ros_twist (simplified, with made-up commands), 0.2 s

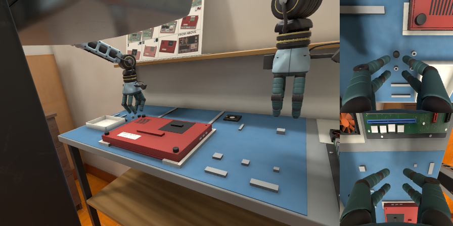R 368 -227 927, 0 0 -100, -100 0 0, 26, tips 19 -21 131, 19 21 131, -19 21 131, -19 -21 131. L 460 384 848, 0 0 -100, -100 0 0, 23, tips 19 20 131, 19 -20 131, -19 -20 131, -19 20 131. Base. Camera -114 -250 1073, 76 57 -30, 57 -81 -11

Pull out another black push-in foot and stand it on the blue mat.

right_twist: {linear: {x: 0.000, y: 0.000, z: 0.000}, angular: {x: 0.00, y: 0.00, z: 0.00}}
right_gripper: {position: 0.026}
right_thumb: {thumb_x: 0.000, thumb_y: 0.000, thumb_z: 0.000}
right_index: {index_x: 0.000, index_y: 0.000, index_z: 0.000}
right_middle: {middle_x: 0.000, middle_y: 0.000, middle_z: 0.000}
right_ring: {ring_x: 0.000, ring_y: 0.000, ring_z: 0.000}
left_twist: {linear: {x: 0.000, y: -0.001, z: 0.040}, angular: {x: 0.00, y: 0.00, z: 0.00}}
left_gripper: {position: 0.023}
left_thumb: {thumb_x: 0.000, thumb_y: 0.000, thumb_z: 0.000}
left_index: {index_x: 0.000, index_y: 0.000, index_z: 0.000}
left_middle: {middle_x: 0.000, middle_y: 0.000, middle_z: 0.000}
left_ring: {ring_x: 0.000, ring_y: 0.000, ring_z: 0.000}
cmd_vel: {linear: {x: 0.000, y: 0.000}, angular: {z: 0.00}}
